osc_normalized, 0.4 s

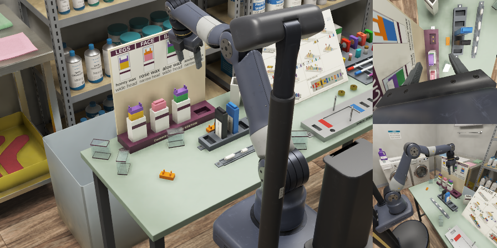R 627 -85 280, 5 -21 -98, -97 -24 0, 70. Base. Camera -764 875 1245, 67 -45 -59, -57 -82 -2

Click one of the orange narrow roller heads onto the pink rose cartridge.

[-0.105, -0.099, -0.170, 0.000, 0.002, -0.473, -0.28, 0.000, 0.000, 0.000]
